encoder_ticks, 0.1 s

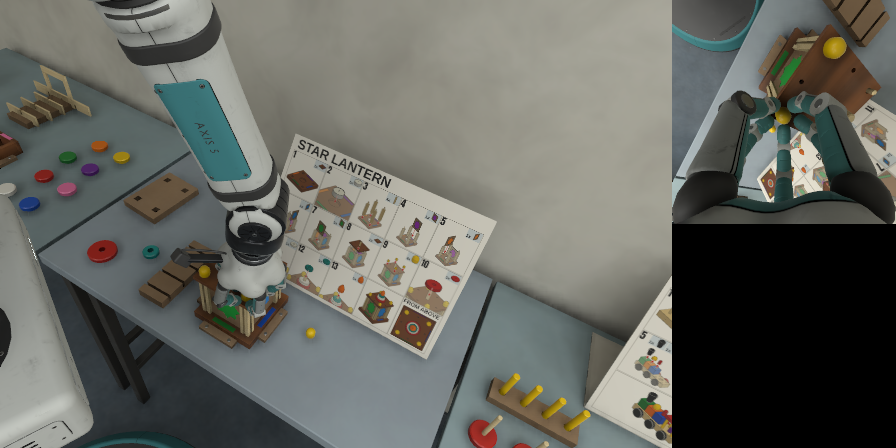R joints 2 23 138 36 21 -43, 414 42 145, 3 21 -98, 99 12 6, 26, tips 0 -21 147, 19 -6 147, 12 17 147, -12 17 147, -20 -6 147. Torso joints 784. Base. Camera 214 -346 755, 50 51 -70, 79 -59 13
2071,2311,3614,2457,2291,1559,26,0,-21,147,19,-6,147,12,17,147,-12,17,147,-20,-6,147,784,0,0,2048

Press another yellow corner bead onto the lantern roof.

2071,2311,3614,2457,2291,1559,27,0,-21,147,21,-7,147,13,18,147,-13,18,147,-21,-7,147,784,0,0,2048
